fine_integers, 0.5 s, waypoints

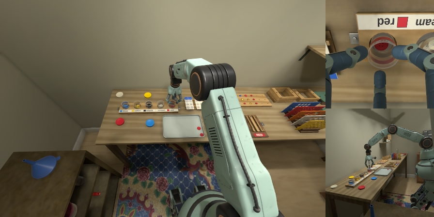R 616 56 82, 0 0 -100, 59 81 0, 37, tips 0 -27 146, 23 13 146, -23 14 146. Base. Camera 48 201 734, 61 -7 -79, -12 -99 0
61629,5627,8161,9641,29846,5,3740,0,-2660,14604,2327,1347,14647,-2287,1360,14627,0,0,0

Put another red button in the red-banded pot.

45719,-5445,8235,15157,27460,17,3788,0,-2645,14615,2307,1328,14658,-2285,1327,14639,-2,-1,0
